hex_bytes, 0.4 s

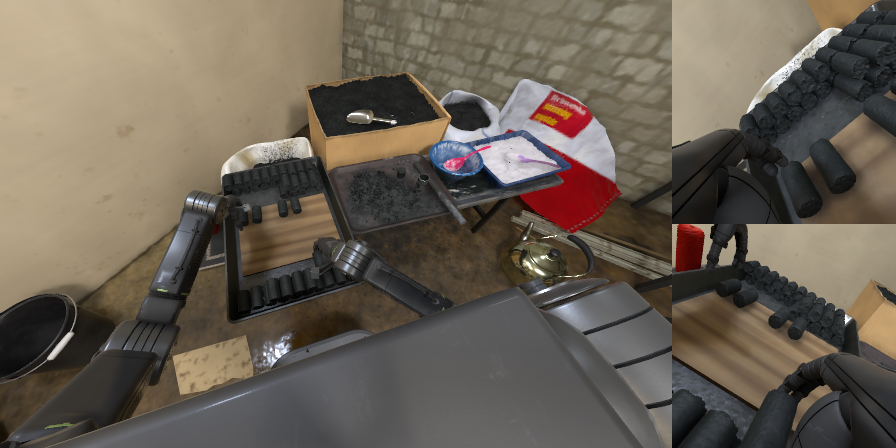R -43 598 269, -25 97 -7, -29 -1 96, 58, tips 12 4 105, 20 75 106, 6 75 105, -8 35 48, -18 34 43. L -308 587 414, 5 100 0, 30 -1 -95, 75, tips 13 4 105, 20 -83 105, 6 -83 105, -8 -34 55, -18 -33 50. Base. Camera 682, 0 84 55, 100 0 0

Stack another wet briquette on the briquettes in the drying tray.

7D47128E680080080076F8008008008008008008008008008008008008008008007C467596D7F57DD7FE13A800800800800800800800800800800800800800800800800800800
